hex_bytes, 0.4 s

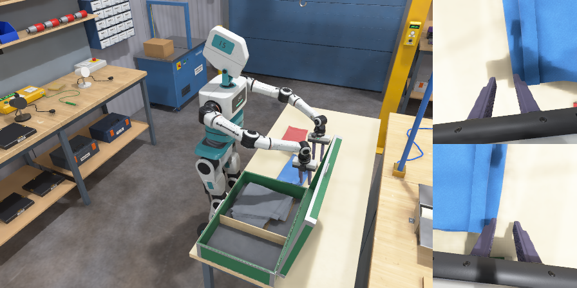R 468 1263 1412, 16 98 7, 86 -10 -50, 35. L 592 1264 1624, 2 99 -17, -86 10 49, 36. Base. Camera 1319, -2 57 82, 100 4 0

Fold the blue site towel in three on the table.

8476E45F289D7EC815A3684B9315FB7857FC7F2A34800800800
